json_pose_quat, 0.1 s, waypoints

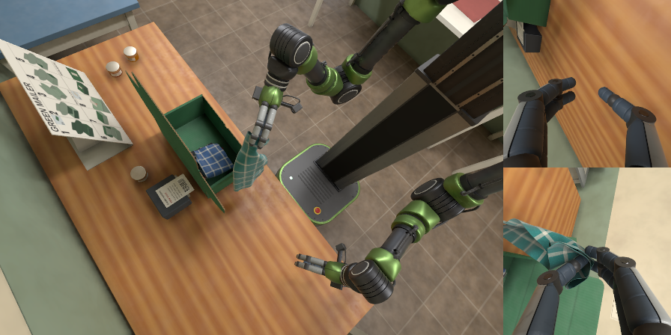R 544 -211 386, 76 56 -34, 21 29 94, 0, tips 0 -6 147, 12 5 148, -12 6 148. L 579 149 132, 38 -55 -74, -43 61 -67, 33, tips 0 25 145, 12 -25 147, -12 -25 147. Base. Camera 765 -51 934, -28 -19 -94, -79 60 12
{"right": {"position": [0.544, -0.211, 0.386], "rotation": [0.286, 0.328, 0.749, 0.500], "gripper": 0.000, "thumb": [0.000, -0.006, 0.147], "index": [0.012, 0.005, 0.148], "middle": [-0.012, 0.006, 0.148]}, "left": {"position": [0.579, 0.149, 0.132], "rotation": [0.107, -0.281, 0.891, -0.341], "gripper": 0.033, "thumb": [0.000, 0.025, 0.145], "index": [0.012, -0.025, 0.147], "middle": [-0.012, -0.025, 0.147]}, "base": [0.000, 0.000, 0.000]}

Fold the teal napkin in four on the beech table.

{"right": {"position": [0.560, -0.285, 0.384], "rotation": [0.280, 0.226, 0.786, 0.503], "thumb": [0.000, 0.007, 0.141], "index": [0.012, -0.005, 0.143], "middle": [-0.012, -0.004, 0.144]}, "left": {"position": [0.579, 0.150, 0.132], "rotation": [0.106, -0.279, 0.891, -0.343], "index": [0.012, -0.023, 0.147], "middle": [-0.012, -0.023, 0.147]}}
